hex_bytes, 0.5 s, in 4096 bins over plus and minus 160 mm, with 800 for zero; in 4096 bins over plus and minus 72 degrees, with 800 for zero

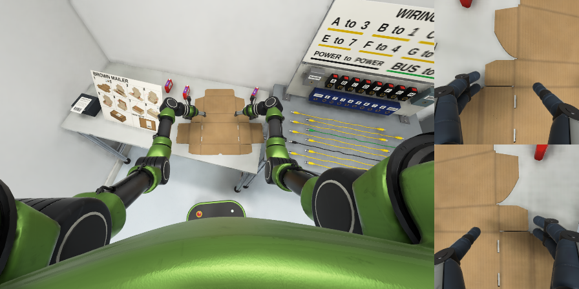R 167 831 583, -16 90 40, 99 14 7, 89, tips 0 -54 145, 12 52 147, -12 52 147. L -130 834 581, 15 90 40, 99 -14 -6, 89, tips 0 54 146, 12 -52 147, -12 -52 147. Base. Camera 1678, 0 91 42, 100 0 0

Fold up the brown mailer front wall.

7FF7FB80180080080049B8008008008008008008008008008027FD7F680080080049D800800800800800800800800800800800800
